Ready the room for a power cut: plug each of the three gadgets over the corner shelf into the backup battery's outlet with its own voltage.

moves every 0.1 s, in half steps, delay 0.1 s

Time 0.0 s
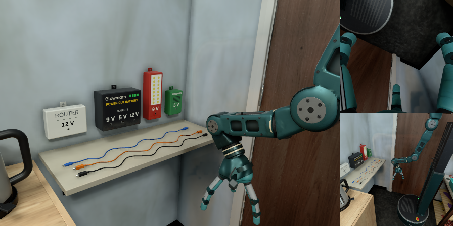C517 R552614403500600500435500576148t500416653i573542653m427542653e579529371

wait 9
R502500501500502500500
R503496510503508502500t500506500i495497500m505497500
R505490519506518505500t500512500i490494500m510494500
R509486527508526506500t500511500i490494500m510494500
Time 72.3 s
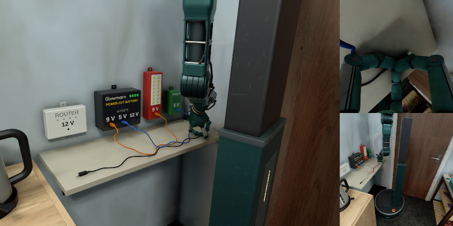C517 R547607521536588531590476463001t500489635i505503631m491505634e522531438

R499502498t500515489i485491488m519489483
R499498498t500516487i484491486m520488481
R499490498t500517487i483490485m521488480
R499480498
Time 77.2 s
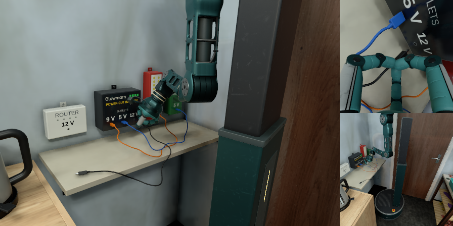C517 R473586498459578547539468586000t500490637i504502635m491505637e523530423

R489498514
R490498510
R494500508500502500500
R497500505
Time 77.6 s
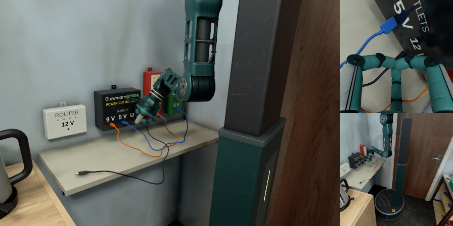C517 R471586501459578546539469587000t500490637i504502635m491505637e522531427

R498502504
R498502504
hold
R497500505t500516487i484491484m520488481
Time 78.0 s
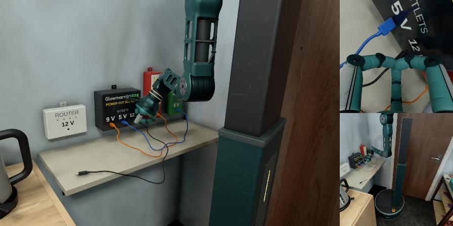C517 R470586502459578547540469586000t500490637i504502635m491505637e522531428

R495500507t500518485i482490482m522487479
Rt500519484i481489480m524486476
hold
hold
R492500509
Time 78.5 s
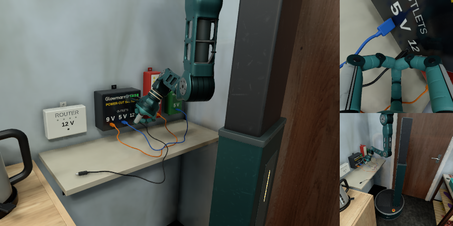C517 R470586502459578547540469587000t500490637i504502635m491505637e522531428

R489500514
R485498520
R482498522
R479500525
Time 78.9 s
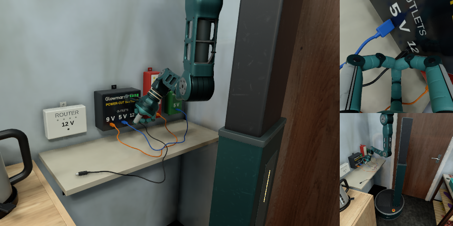C517 R470586502459579546540470587000t500490637i504502635m491505637e522531429

R477500529
R482498525
hold
R485500520
